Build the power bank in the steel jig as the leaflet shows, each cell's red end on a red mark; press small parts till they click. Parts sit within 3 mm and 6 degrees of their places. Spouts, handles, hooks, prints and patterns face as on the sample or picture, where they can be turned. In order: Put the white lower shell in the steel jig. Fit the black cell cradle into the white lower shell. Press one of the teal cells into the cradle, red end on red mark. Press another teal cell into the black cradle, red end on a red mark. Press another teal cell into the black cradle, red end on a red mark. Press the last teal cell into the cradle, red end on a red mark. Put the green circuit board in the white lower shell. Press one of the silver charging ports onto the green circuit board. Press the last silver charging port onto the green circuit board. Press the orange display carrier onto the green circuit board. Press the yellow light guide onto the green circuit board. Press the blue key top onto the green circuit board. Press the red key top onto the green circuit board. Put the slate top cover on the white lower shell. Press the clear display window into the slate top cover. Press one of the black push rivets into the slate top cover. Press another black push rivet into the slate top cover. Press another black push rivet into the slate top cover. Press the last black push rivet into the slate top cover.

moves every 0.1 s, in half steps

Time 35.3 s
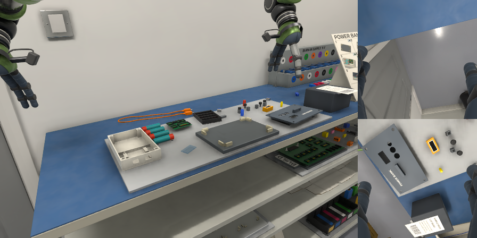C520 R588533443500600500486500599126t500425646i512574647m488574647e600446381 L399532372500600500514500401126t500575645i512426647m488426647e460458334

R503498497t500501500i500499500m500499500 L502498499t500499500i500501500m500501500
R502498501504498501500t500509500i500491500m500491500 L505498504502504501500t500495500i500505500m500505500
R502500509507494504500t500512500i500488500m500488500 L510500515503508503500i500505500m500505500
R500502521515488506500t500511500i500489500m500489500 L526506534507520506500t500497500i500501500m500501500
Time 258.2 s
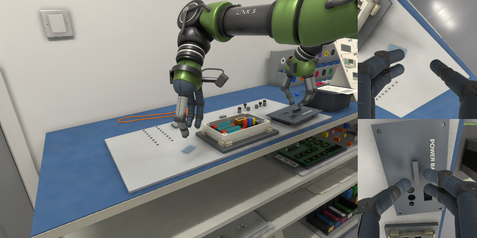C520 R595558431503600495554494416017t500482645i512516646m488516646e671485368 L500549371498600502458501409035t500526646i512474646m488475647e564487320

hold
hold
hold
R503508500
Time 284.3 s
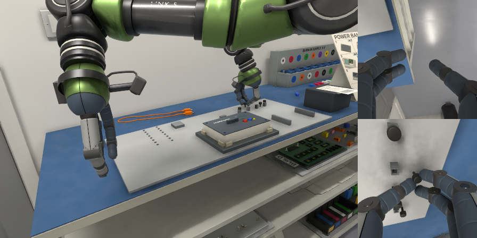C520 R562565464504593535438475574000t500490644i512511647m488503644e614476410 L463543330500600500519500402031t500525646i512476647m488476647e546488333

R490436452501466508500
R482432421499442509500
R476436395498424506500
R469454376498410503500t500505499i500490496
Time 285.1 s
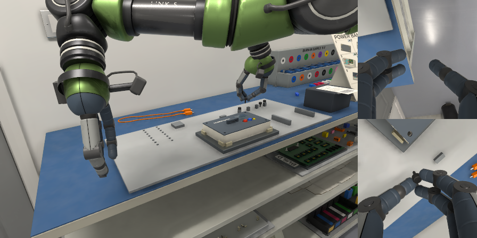C520 R553551435475593526405471513000t500489645i512511647m488503644e631486391 L463543329500600500519500402031t500525646i512476647m488476647e546488333

R483514430501448498500
R491510460500470500500
hold
hold
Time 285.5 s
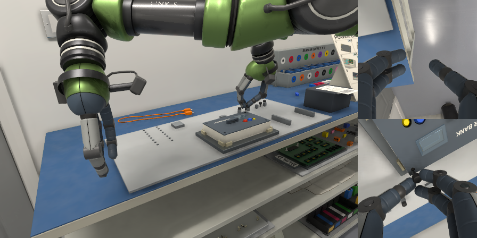C520 R549554424469593518405472485000t500489645i512511647m488503644e633486388 L463543329500600500519500402031t500525646i512476647m488476647e546488333

hold
hold
R502500501
R502504501500502497500
R500508503
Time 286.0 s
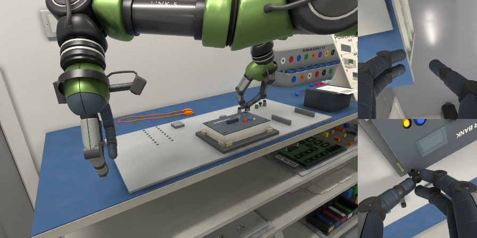C520 R549554424470594518405472485000t500489645i512511647m488503644e633486388 L464543329500600500519500402031t500525646i512476647m488476647e546488333

R502510501
R502510501501500498500i500489495m500499500
R503512500
R503508500
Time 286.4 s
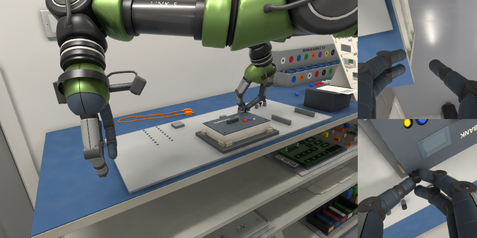C520 R549556424471594518405473485000t500489645i512510647m488502644e631486388 L463543329500600500519500402031t500525646i512476647m488476647e546488333

hold
hold
hold
Rt500503499i500495498
Rt500501500i500499500
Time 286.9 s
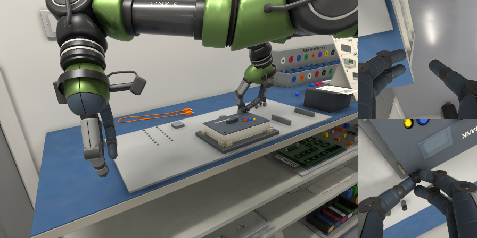C520 R549557424471594518405473485000t500489645i512511647m488502644e631486388 L463543329500600500519500402031t500525646i512476647m488476647e546488333

Rt500498500i500501500m500502500
Rt500497500i500502500m500503500
Rt500496499i500503499m500504500
Rt500497500
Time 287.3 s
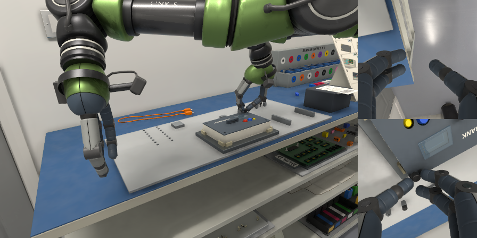C520 R549557424471594518405473485006t500486645i512513647m488504644e631486388 L463543329500600500519500402031t500525646i512476647m488476647e546488333

Rt500499500m500506501
Rm500507502
Rm500507502
hold
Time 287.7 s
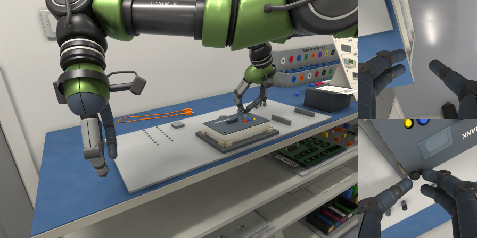C520 R549557424471594518405473485011t500485645i512515646m488511645e631486388 L463543329500600500519500402031t500525646i512476647m488476647e546488333

R503494500m500503501
R503488500t500499500m500502501
R506484502
R514484508
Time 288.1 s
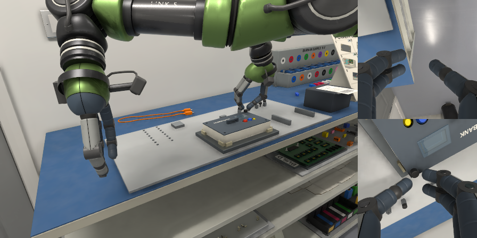C520 R549555424471594518405473485013t500484645i512515646m488514647e631486388 L463543329500600500519500402031t500525646i512476647m488476647e546488333

R521488512
R524494514
R521500512
R514508508
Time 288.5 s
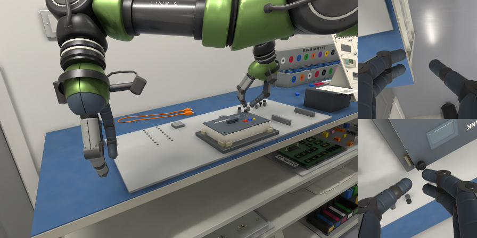C520 R553554426471594518405473485013t500484645i512515646m488514647e634487388 L464543329500600500519500402031t500525646i512476647m488476647e546488333

R509514501
R506518499
R504520498
R506522499i500500501
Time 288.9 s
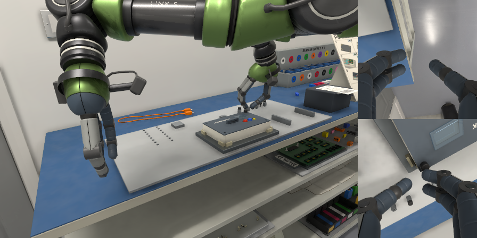C520 R553556427470594518405472485013t500484645i512514645m488514647e634487388 L464543329500600500519500402031t500525646i512476647m488476647e546488333

R507528497
R507532497
R507534497i500500503
Ri500501504
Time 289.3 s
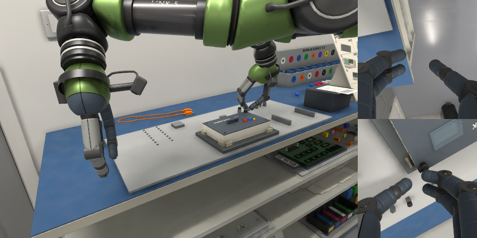C520 R552557427468593518406471485013t500484645i512514643m488514647e634487388 L464543329500600501519501402031t500525646i512476647m488476647e545488333

R510530497i500501505
Ri500502506
Ri500502507
hold
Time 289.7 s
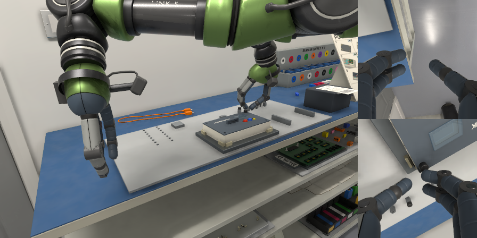C520 R552556427468593517406470485013t500484645i512513644m488514647e635487388 L464543329500600501519501402031t500525646i512476647m488476647e545488333

R510528497i500503507
R510520497i500503507
R508508499i500504507 L500500503
R507494500
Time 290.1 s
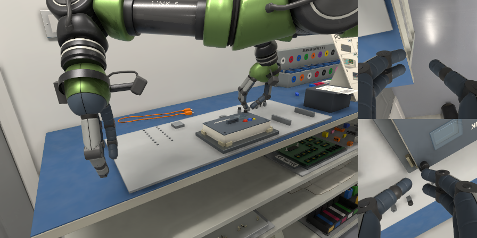C520 R553556426468593517406471486013t500484645i512514647m488514647e635487388 L464543329500600501519501402031t500525646i512476647m488476647e545488333

R504484505502500494500t500499500i500506504m500502500
R502484526503504495500
R497486549503510495500
R500492580505516496500i500499497
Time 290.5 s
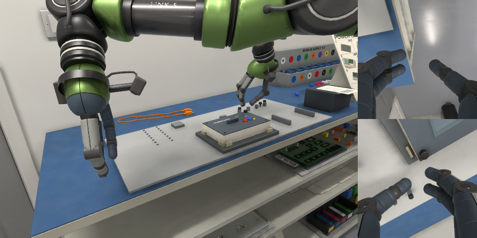C520 R553554431472594519404474488017t500483645i512519651m488516647e634487389 L463543330500600500519500402031t500525646i512476647m488476647e546488333

R501500600505522496500i500497496
R500512608506522499500
R501524600506522499500i500499498
R501530576
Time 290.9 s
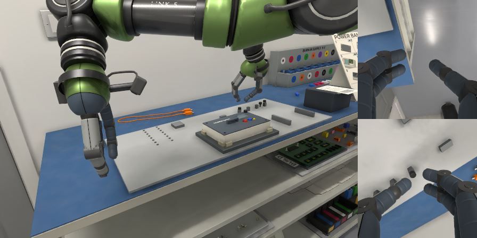C520 R553556448476594524403475499016t500483645i512516647m488516647e626484395 L464543330500600500519500402031t500525646i512476647m488476647e546488333

R501528547503510500500
R502520521
hold
hold
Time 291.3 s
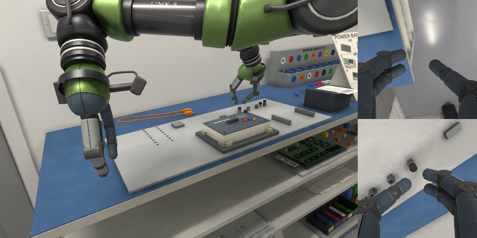C520 R553559453477594526403475502016t500483645i512516647m488516647e623483398 L464543330500600500519500402031t500525646i512476647m488476647e546488333

hold
hold
R502506501
R502514501503498500500
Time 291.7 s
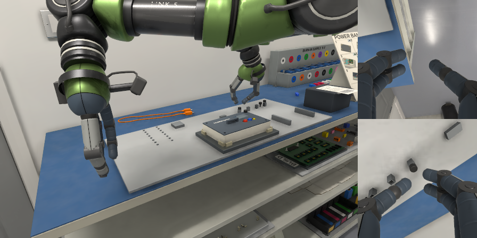C520 R553560453477594526403475502016t500483645i512516647m488516647e623483398 L464543330500600500519500402031t500525646i512476647m488476647e546488333

R502524501
R503528500
R501528498500498500500
R503524500
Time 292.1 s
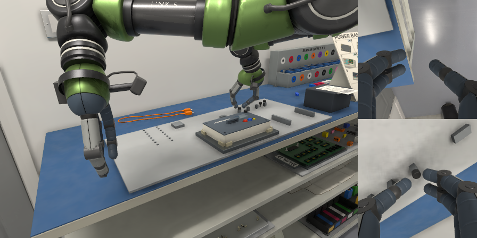C520 R553564453477594527403476500016t500483645i512516647m488516647e622482399 L464543330500600500519500402031t500525646i512476647m488476647e546488333

R501516498
hold
hold
Rt500504500i500496500m500496500
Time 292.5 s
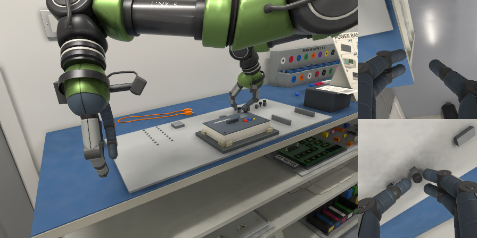C520 R553566453477594526403476500016t500483645i512516647m488516647e621482399 L464543330500600500519500402031t500525646i512476647m488476647e546488333

Ri500495500m500495500
Rt500504500i500495500m500495500
Rt500504500i500495500m500495500
Rt500504500i500499500m500495500
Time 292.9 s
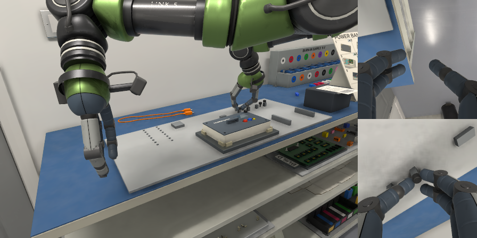C520 R553566453477594526403476500007t500487645i512512647m488511647e621482399 L464543330500600500519500402031t500525646i512476647m488476647e546488333

Rt500499500m500495500
Rt500501500i500498499m500497500
Rt500503499i500494498m500498499
Rt500508497i500492497m500497498
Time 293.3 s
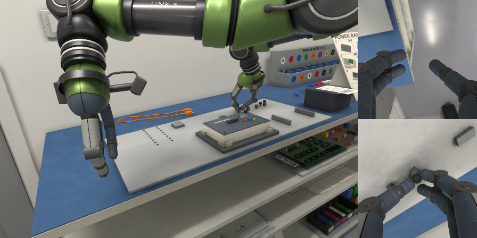C520 R553566453477594526403476500003t500489645i512512647m488506646e621482399 L464543330500600500519500402031t500525646i512476647m488476647e546488333

Ri500492497m500497498
Rt500507497i500492497m500497498
Ri500491497
hold
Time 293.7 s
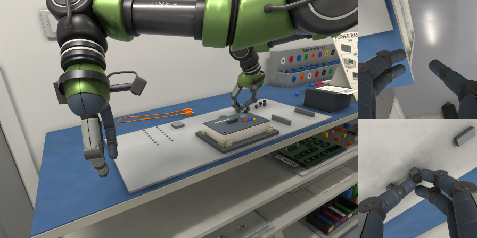C520 R553566453477594526403476500000t500490645i512512647m488503644e621482399 L464543330500600500519500402031t500525646i512476647m488476647e546488333

hold
R503484500i500490496
R503468500m500499500
R503448500t500507497
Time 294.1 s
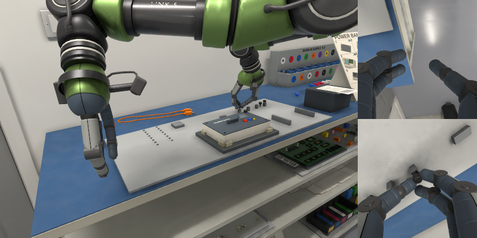C520 R553564453477594526403476500000t500490645i512512647m488503644e621482399 L464543330500600500519500402031t500525646i512476647m488476647e546488333

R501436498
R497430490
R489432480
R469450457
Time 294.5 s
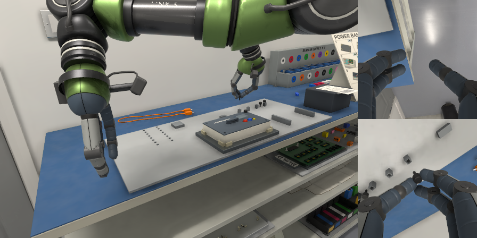C520 R552552451477594526403476500000t500490644i512512647m488502644e624483397 L464543330500600500519500402031t500525646i512476647m488476647e546488333

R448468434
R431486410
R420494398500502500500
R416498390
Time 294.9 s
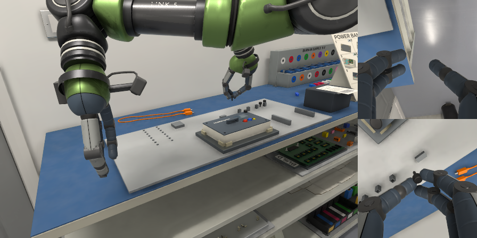C520 R542550440477593527403476500000t500490644i512512647m488502644e618482395 L464543330500600500519500402031t500525646i512476647m488476647e546488333

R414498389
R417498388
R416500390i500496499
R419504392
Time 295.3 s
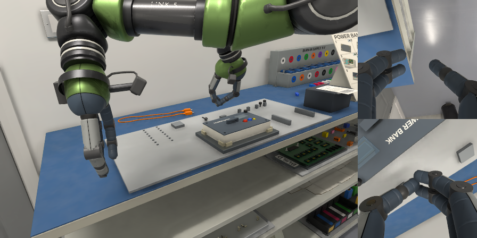C520 R526550419477593527403476501000t500494643i512504644m488503645e607477391 L464543330500600500519500402031t500525646i512476647m488476647e546488333

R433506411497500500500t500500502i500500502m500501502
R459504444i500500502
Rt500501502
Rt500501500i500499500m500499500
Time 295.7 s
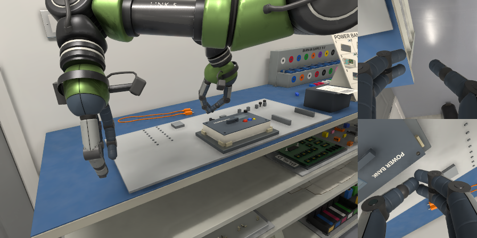C520 R518551410477594527403476501000t500494645i512505647m488504647e597471388 L463543329500600500519500402031t500525646i512476647m488476647e546488333

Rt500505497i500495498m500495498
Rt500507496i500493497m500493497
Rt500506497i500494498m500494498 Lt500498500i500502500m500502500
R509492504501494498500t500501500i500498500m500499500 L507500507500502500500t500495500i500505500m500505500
